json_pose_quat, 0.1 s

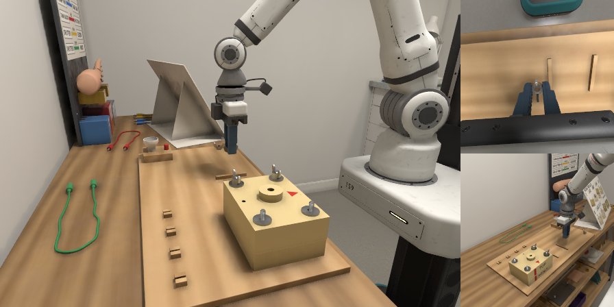R 470 -142 82, 0 0 -100, 2 100 0, 16. Camera 692 520 328, -30 -89 -35, -95 32 0
{"arm": {"position": [0.470, -0.142, 0.082], "rotation": [0.000, 0.011, 1.000, 0.000], "gripper": 0.016}}

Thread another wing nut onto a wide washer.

{"arm": {"position": [0.467, -0.093, 0.098], "rotation": [-0.002, -0.139, 0.990, 0.003], "gripper": 0.008}}
